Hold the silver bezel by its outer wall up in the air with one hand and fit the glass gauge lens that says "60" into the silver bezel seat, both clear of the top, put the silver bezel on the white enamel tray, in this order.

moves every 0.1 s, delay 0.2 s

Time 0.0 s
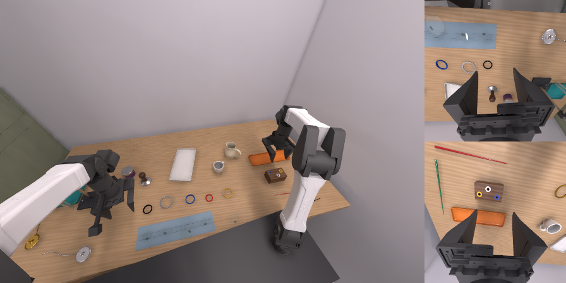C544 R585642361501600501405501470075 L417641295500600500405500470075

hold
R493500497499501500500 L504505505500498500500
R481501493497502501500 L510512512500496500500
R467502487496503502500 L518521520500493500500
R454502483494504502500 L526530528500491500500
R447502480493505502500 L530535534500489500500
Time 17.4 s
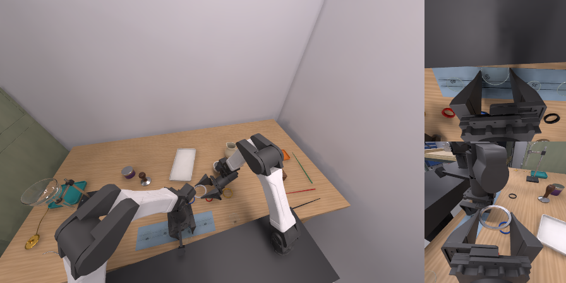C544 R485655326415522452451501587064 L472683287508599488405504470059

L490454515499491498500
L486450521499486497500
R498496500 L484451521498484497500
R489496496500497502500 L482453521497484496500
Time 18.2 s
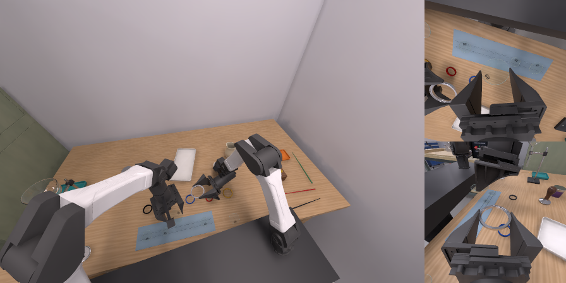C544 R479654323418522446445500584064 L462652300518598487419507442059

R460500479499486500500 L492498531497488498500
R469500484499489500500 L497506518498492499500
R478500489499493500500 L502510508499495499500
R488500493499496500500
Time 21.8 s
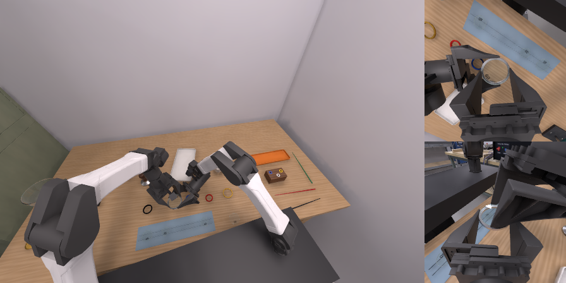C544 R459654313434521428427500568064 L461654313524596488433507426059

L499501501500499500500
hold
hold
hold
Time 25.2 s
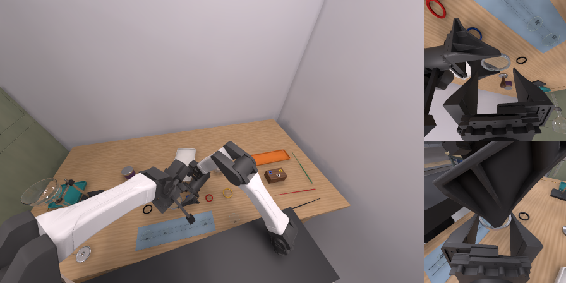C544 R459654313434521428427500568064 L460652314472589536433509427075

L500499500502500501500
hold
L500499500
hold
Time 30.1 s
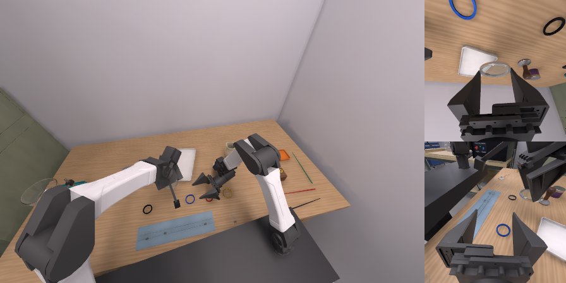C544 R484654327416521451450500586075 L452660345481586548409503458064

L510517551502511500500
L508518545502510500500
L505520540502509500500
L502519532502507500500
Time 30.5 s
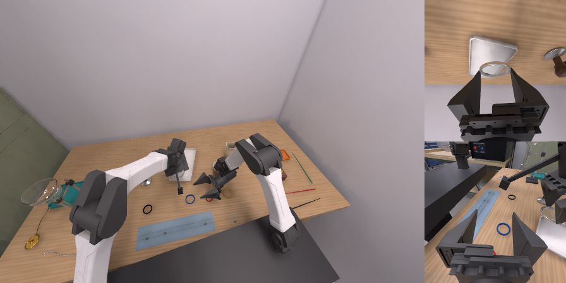C544 R484654326416521451450500586075 L455667363488584552404503472064

L500516524501505500500
L499510516501504500500
L500503510
hold
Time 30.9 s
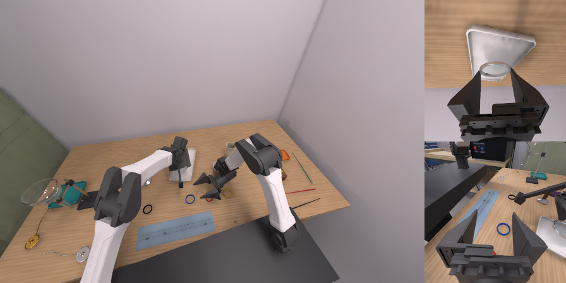C544 R484654327416521451450500586075 L455673371491584553402503478064

L500498504
hold
L500499502501500500500
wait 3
L499503502
L499507502501500501500
L501511501501500502500
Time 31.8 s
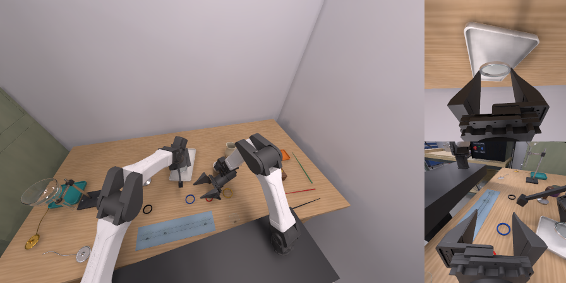C544 R484654327416521451450500586075 L455673372491584554402503479064

L500513500501500502500
L501515500
L501516500
L501515501
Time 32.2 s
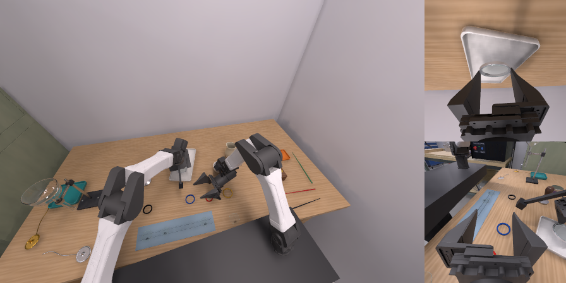C544 R484654326416521451450500586075 L456677371490584554402501479064

L501514501500501501500
L502510501
L502507502
hold
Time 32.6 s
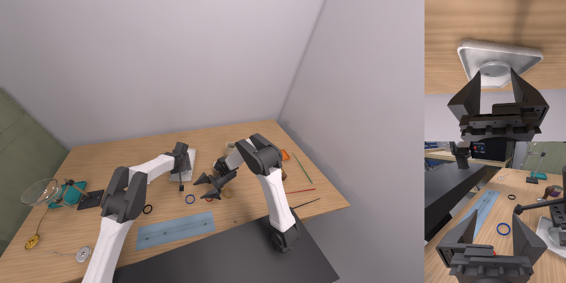C544 R484654327416521451450500586075 L455683371489584553402501479064

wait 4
L501503501
hold
hold
L500503501501500500511
hold
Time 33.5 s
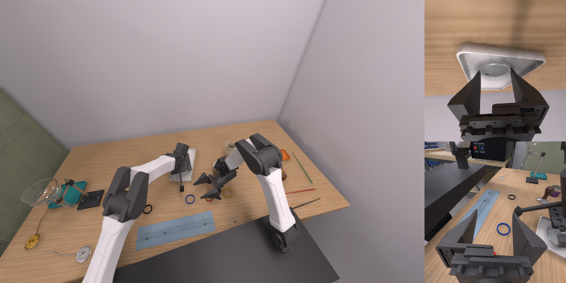C544 R484654327416521451450500586075 L456683371489584554402501479064

hold
hold
L500498497
L499489494
L497477489
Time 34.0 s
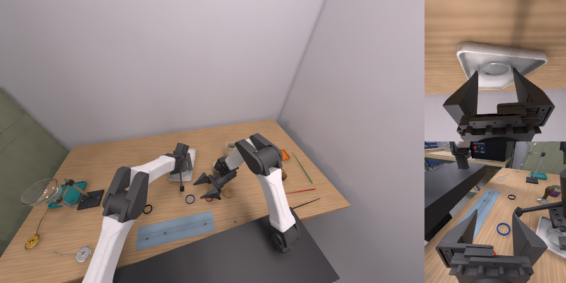C544 R484654327416521451450500586075 L456683371490583555402501479075

L496467482
L494462475
L493463470
L492468467
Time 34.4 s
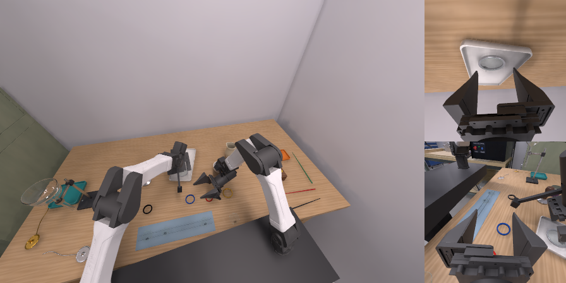C544 R484654327416521451450500586075 L454671363490583554402501480075

L493473469
L494478473
L495483479
L496489485
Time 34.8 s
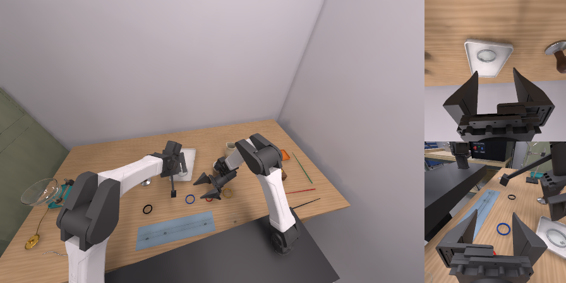C544 R484654327416521451450500586075 L452662353490583555402501480075

L498494493
hold
hold
hold
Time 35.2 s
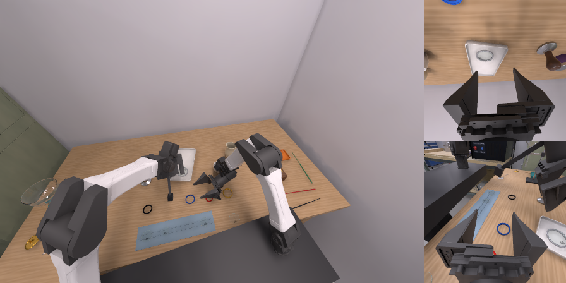C544 R484654327416521451450500586075 L451660350490583554402501480075

hold
hold
hold
hold
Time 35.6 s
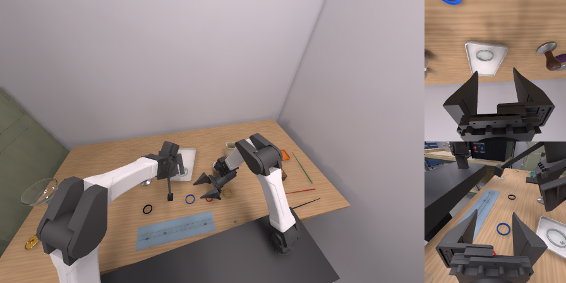C544 R484654327416521451450500586075 L451660350490583554402501480075

hold
hold
hold
hold
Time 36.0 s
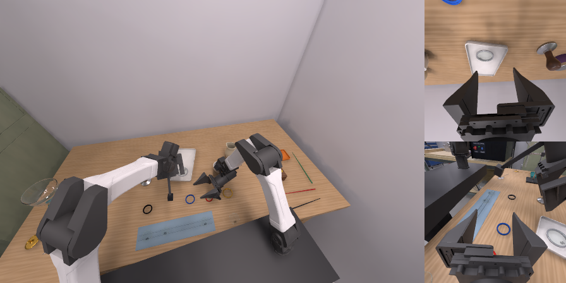C544 R484654327416521451450500586075 L451660350490583554402501480075

done
